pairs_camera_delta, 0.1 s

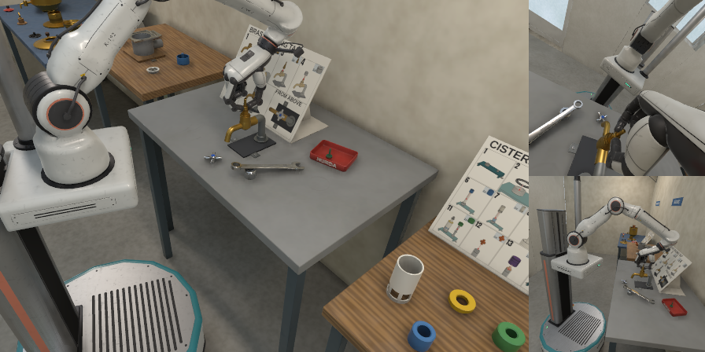R -66 -204 1203, -7 80 59, -88 22 -41, 3, tips 24 46 154, 26 78 156, 9 64 89, -14 61 80, -31 60 73. Base. Camera 1570, 4 -78 -62

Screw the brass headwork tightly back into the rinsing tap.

position x=+1 y=+0 z=+2 rotation rx=+0.2 ry=+16.0 rz=+12.8 grip=-3 thumb thumb_x=+1 thumb_y=+4 thumb_z=-1 index index_x=+1 index_y=-3 index_z=-1 middle middle_x=+0 middle_y=+0 middle_z=+0 ring ring_x=+0 ring_y=+1 ring_z=-1 little little_x=+1 little_y=+0 little_z=+0 | base forward=+0 left=+0 turn_left=+0.0
